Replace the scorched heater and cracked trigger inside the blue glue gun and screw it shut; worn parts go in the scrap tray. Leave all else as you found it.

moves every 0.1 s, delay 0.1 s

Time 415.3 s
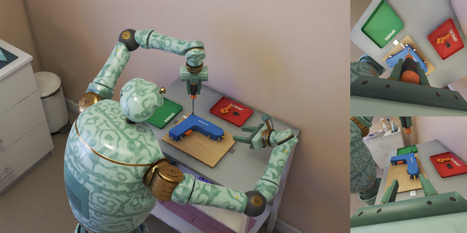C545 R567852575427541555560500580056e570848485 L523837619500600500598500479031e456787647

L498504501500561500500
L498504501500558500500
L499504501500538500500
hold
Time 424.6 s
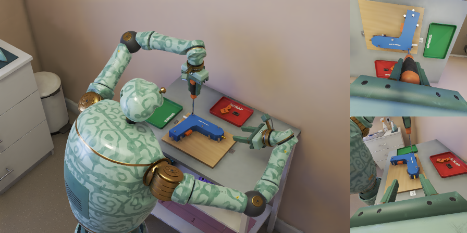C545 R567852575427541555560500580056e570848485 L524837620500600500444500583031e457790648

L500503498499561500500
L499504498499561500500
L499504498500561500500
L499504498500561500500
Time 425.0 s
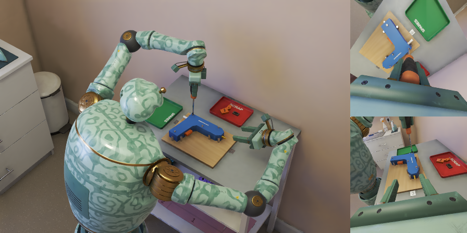C545 R567852575427541555560500580056e570848485 L524837619500600500527500596031e457789647

L498504498500562500500
L498504499500562500500
L498504499499561500500
L498504500499561500500
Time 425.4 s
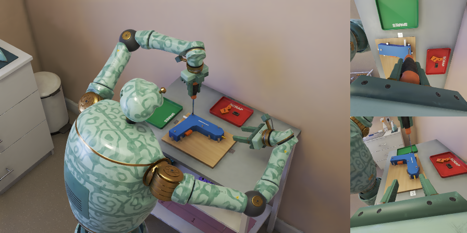C545 R567852575427541555560500580056e570848485 L523837619500600500591500541031e456788647

L498504500500561500500
L498504500500561500500
L498504501500561500500
L498504501500561500500
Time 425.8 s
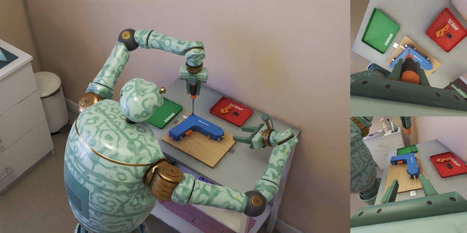C545 R567852575427541555560500580056e570848485 L523837619500600500591500458031e455787646

L498504501499557500500
L499504501500537500500
L499504500500516500500
hold
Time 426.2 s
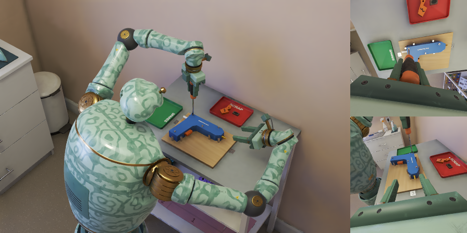C545 R567852575427541555560500580056e570848485 L522837619500600501548500412031e455786646

L500503500499501500500
hold
hold
L500498500
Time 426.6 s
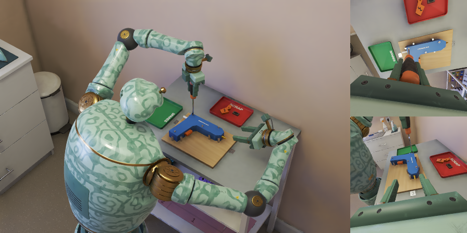C545 R567852575427541555560500580056e570848485 L522837619500600500546500411031e455786647

L500494500499497500500
L500493499500476500500
L500496498501454500500
L501498498500443500500
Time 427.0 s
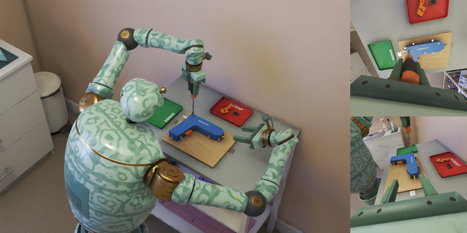C545 R567852575427541555560500580056e571848485 L522835619500600500565500424031e455786646

L501499499500441500500
L501499499500440500500
L502499499500440500500
L502500500500440500500
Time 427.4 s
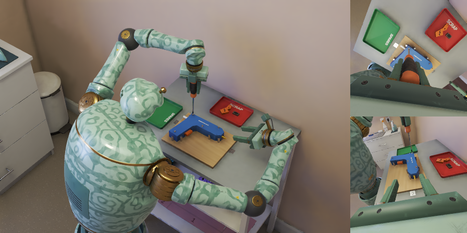C545 R567852575427541555560500580056e570848485 L523835619500600500600500500031e456787646

L501500501500440500500
L501500501500440500500
L501499501500440500500
L500499501500440500500
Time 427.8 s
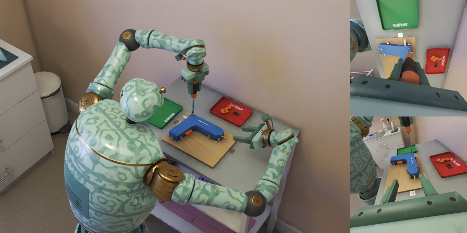C545 R567852575427541555560500580056e570848485 L524835619500600500565500576031e457788646

L500499502500441500500
L499499502500441501500
L499500502500440501500
L499500501501440500500e498500501
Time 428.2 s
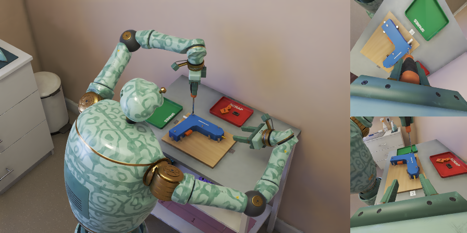C545 R567852575427541555560500580056e570848485 L524835620500600500485500599031e457789647

L498499501501440500500
L497498501500440500500
L498499501500440500500
L498500500500440501500
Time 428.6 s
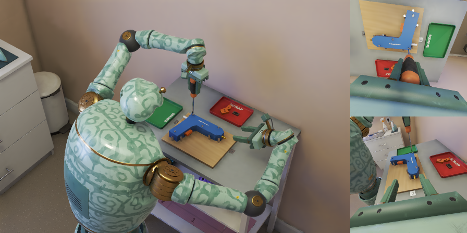C545 R567852575427541555560500580056e570848485 L523835621500600500415500552031e456790648

L497500500500440501500
L497501499500440500500
L497502499500444500500
L498505499500464500500
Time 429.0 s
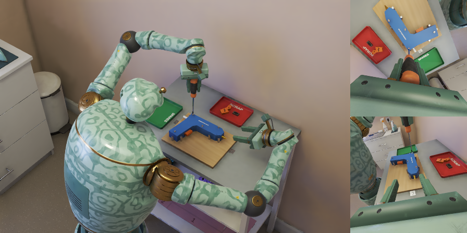C545 R567852575427541555560500580056e570848485 L523836621500600500405500469031e457792649

L499507500500490500500
L500505500500522500500
L501503500500546500500
L502503500500558500500
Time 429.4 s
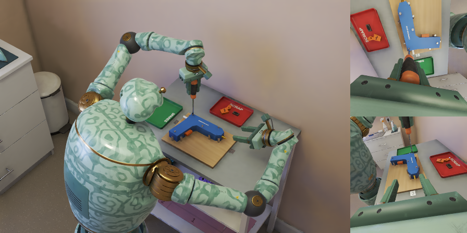C545 R567852575427541555560500580056e570848485 L522837621501600500405501469031e457792649

L502503500500561500500
L502503499500561500500
L501503499500561500500
L501503499500561500500
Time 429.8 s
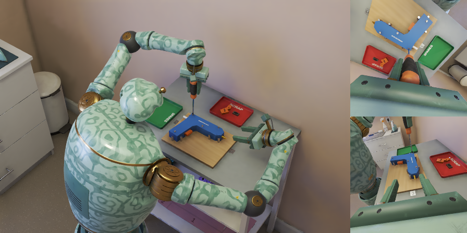C545 R567852575427541555560500580056e570848485 L523837620500600500414500552031e457790648

L501503498500561500500
L500503498500561500500
L500503498500561500500
L499504498499561500500
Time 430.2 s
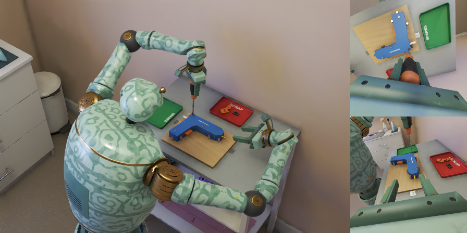C545 R567852575427541555560500580056e570848485 L524837620500600500484500599031e457789647

L499504498500562500500
L499504498500562500500
L499504499500561500500
L498504499499561500500
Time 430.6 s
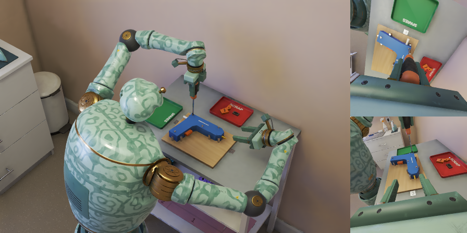C545 R567852575427541555560500580056e570848485 L524837619500600500565500576031e457788647

L498504499500561500500
L498504499500561500500
L498504500500561500500
L498504501499561500500
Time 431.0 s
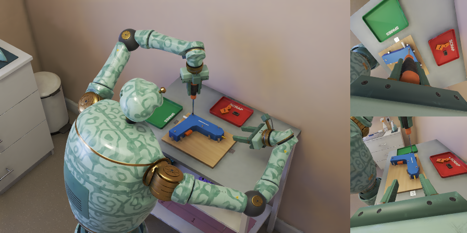C545 R567852575427541555560500580056e570848485 L523837619500600500600500500031e456787646

L498504501499561500500
L498504501500561500500
L498504501500558500500
L499504501500538500500
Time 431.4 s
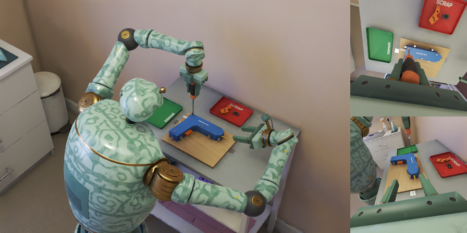C545 R567852575427541555560500580056e570848485 L522837619500600500565500424031e455786646

hold
hold
hold
L499498500
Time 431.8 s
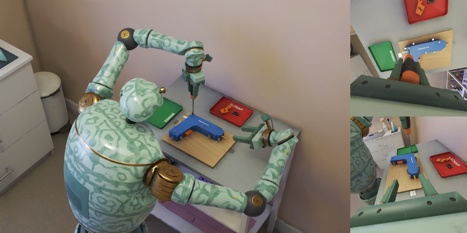C545 R567852575427541555560500580056e570848485 L522837619500600501547501412031e455786646

L499494500499497500500
L500493499500477500500
L501495498500454500500
L501498498500443500500
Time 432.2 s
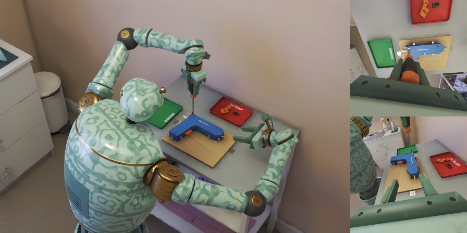C545 R567852575427541555560500580056e570848485 L522835619500600500573500431031e455785646

L501500499500441500500
L501500500500440500500
L502499499500440500500
L502499500500440500500
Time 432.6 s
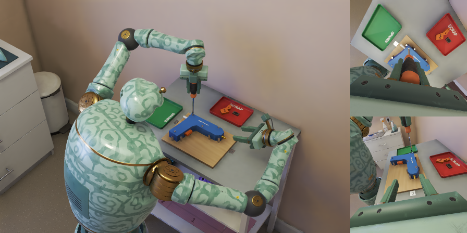C545 R567852575427541555560500580056e570848485 L523835619500600500599500510031e456786646

L501499500500440500500
L501500501500440500500
L501500501500440501500
L500499501500440501500
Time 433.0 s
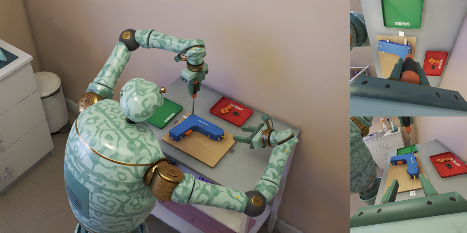C545 R567852575427541555560500580056e570848485 L524835619500600500556500583031e457788646

L500499501500441500500
L499499502501441500500
L499500502500440500500
L499499502500440500500
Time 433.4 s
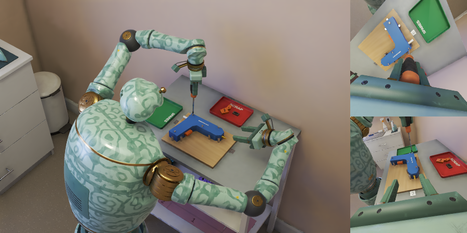C545 R567852575427541555560500580056e570848485 L524835620500600500474500597031e457789647

L498499502500440501500e498500501
L498499501500440501500
L498499500500440500500
L497499500501440500500
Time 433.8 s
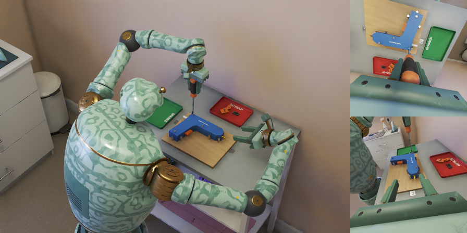C545 R567852575427541555560500580056e570847485 L524835621500600500410500543031e456790648

L497500500500440501500
L497501499500440501500
L498503499500444500500
L498505499500464500500
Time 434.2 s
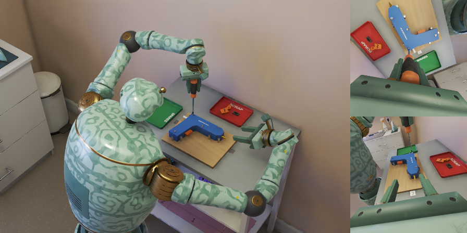C545 R567853575427541555560500580056e570847485 L523836621500600500408500460031e456792649

L499507500500490500500
L500505500500522500500
L501503500500546500500
L502503500500558500500
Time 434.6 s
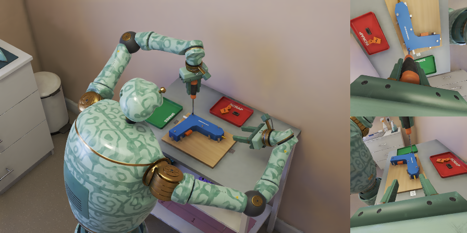C545 R567852575427541555560500580056e570847485 L523837621500600500402500479031e456792649

L502503500500561500500
L501503499500561500500
L501503499500561500500
L501503499500561500500
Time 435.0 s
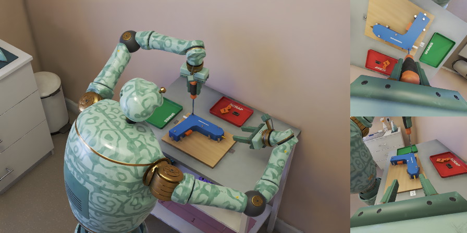C545 R567853575427541555560500580056e570847485 L524837620500600500421500561031e457790648

L501503499500561500500
L500503498500561500500
L500503498500561500500
L500504498500561500500
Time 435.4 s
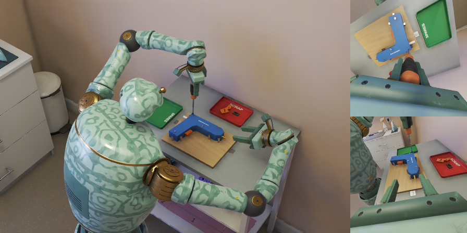C545 R567852575427541555560500580056e570847485 L524837620500600500495500600031e457789647

L499504498500561500500
L499504498500562500500
L498504499499562500500
L498504499499561500500
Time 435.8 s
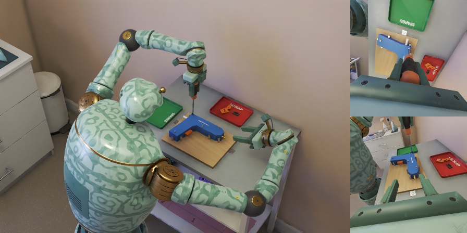C545 R567852575427541555560500580056e570847485 L524837619500600500573500568031e456787646

L498504499500561500500
L498504499500561500500
L498504500500561500500
L498504500499561500500
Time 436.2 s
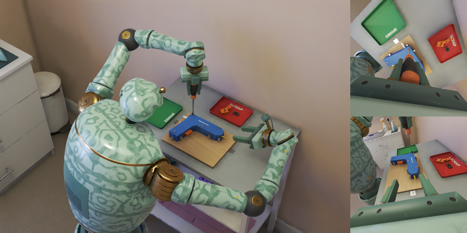C545 R567852575427541555560500580056e570847485 L523837619500600500599500489031e456787646

L498504501500561500500
L498504501500561500500
L498504501499558500500
L499504501499538500500
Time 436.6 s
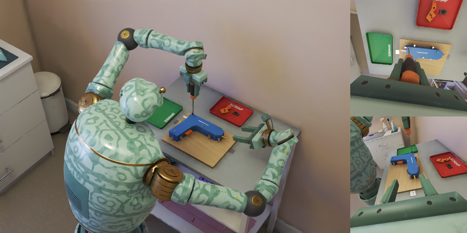C545 R567852575427541555560500580056e570847485 L522837619500600500557500418031e455786646

hold
hold
hold
L500498500
L500494500500497500500
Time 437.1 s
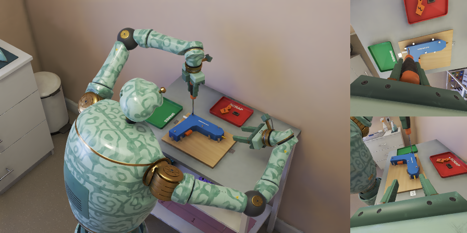C545 R567852575427541555560500580056e570848485 L522837619500600500547500412031e455786646

L500493499500477500500
L500495498500455500500
L501498498500443500500
L501500499500440500500
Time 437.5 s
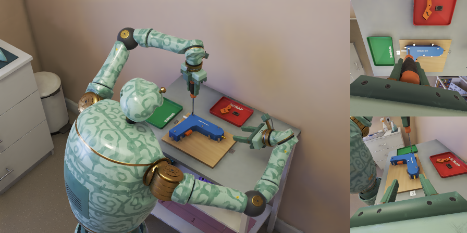C545 R567852575427541555560500580056e570847485 L522835619500600500579500439031e455785646

L501500499500440500500
L501499499500440500500
L502499500500440500500
L502499500500440500500
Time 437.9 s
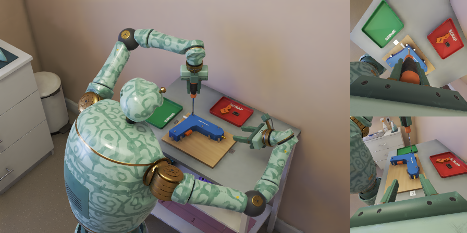C545 R567852575427541555560500580056e570847485 L523835619500600500598500521031e456786646

L501500501500440500500
L500500501500440500500
L500499502500440500500e501499499
L500499502500441501500
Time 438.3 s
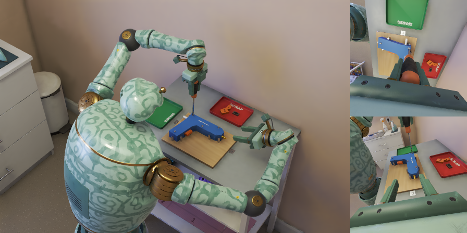C545 R567852575427541555560500580056e570848485 L524836619500600500547500588031e456787646

L500499501500441501500
L499499501500440500500
L498499502501440500500
L498499502500440500500
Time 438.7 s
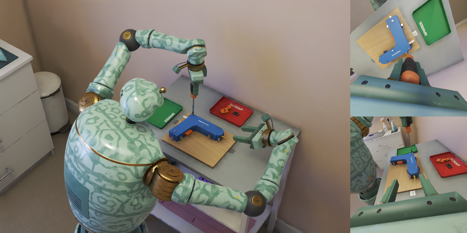C545 R567852575427541555560500580056e570848485 L524835620500600500464500593031e456788647

L498500501500440500500
L498500500500440501500
L497499500500440501500
L497499500500440500500
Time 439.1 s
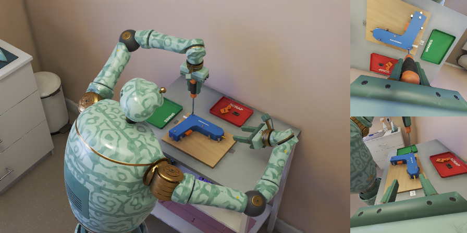C545 R567852575427541555560500580056e570848485 L523836621500600500405500533031e456789648

L497501500500440500500
L498503499500444501500
L499505499500464501500
L499506499500489500500
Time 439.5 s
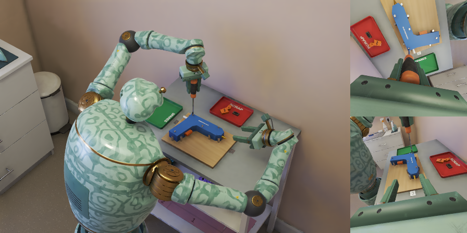C545 R567853575427541555560500580056e570848485 L523837621500600500411500454031e457792649

L500505500500517499500
L500503500500537500500
L501503500500546500500
L501503500500548500500
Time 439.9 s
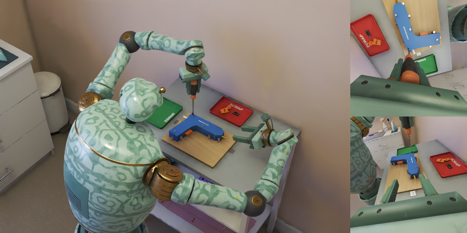C545 R567852575427541555560500580056e570848485 L523837621500600500402500481031e456791649

L501503500500549500500
L501504500500549500500
L501504499500549500500
L501504499500548500500
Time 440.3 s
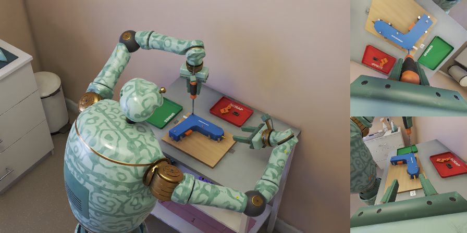C545 R567852575427541555560500580056e570848485 L523837621500600500412500547031e456790648

L501504499500539500500
L500504499500529500500
L500504500500519500500
L500504500500513500500
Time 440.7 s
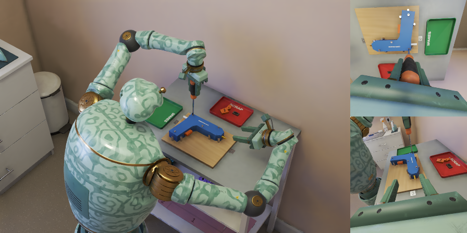C545 R567852575427541555560500580056e570848485 L524837620500600500444500583031e457789647

hold
hold
hold
L500504500500498500500
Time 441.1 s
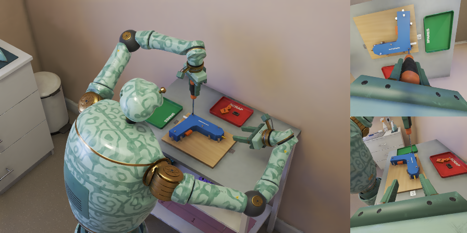C545 R567852575427541555560500580056e570848485 L524837620500600500449500586031e457789647

L500504500500495500500
L500504500500495500500
hold
hold
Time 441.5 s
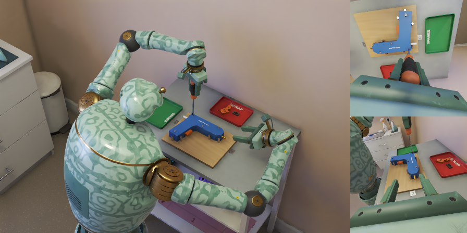C545 R567852575427541555560500580056e570848485 L524837620500600500444500583031e457789647

L499496500
L499488500499498500500
L500482499500487500500
L501483495500475500500
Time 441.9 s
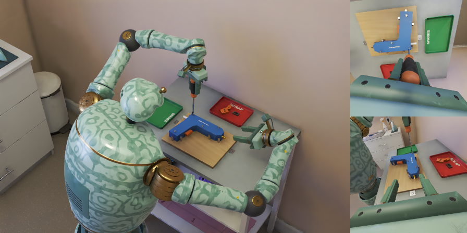C545 R567852576427541555560500580056e570848485 L524833620500600500438500578031e456787646

L507486484500468500500
L514488472500467501500
L519493463500467501500
L519499462500467500500
